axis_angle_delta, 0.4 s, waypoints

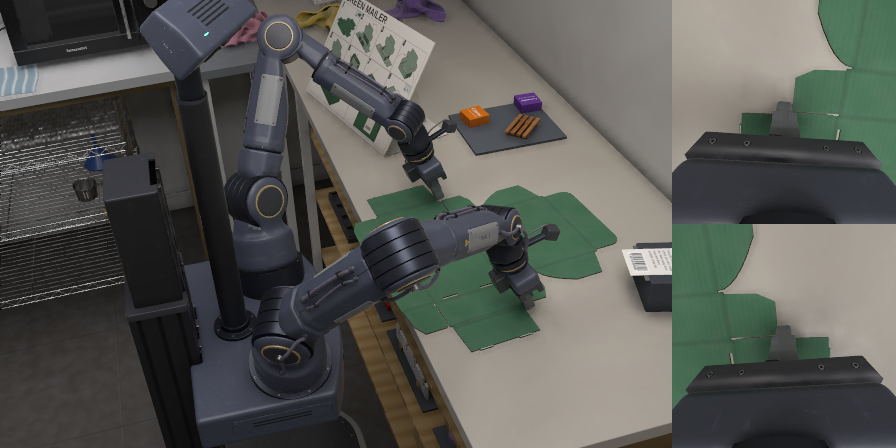R 524 -178 15, 35 4 -94, 13 -99 0, 0. L 475 216 15, 35 4 -94, 13 -99 0, 0. Base. Camera -16 -1250 1109, 13 79 -60, 97 -22 -7

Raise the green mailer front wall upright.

right position: -3.7 0.7 4.1; rotation: -0.44 -0.10 0.89 9.0; gripper: 1.5
left position: -1.2 -1.1 2.4; rotation: 0.08 0.98 -0.17 2.4; gripper: 1.7
base: 0.0 0.0 0.0
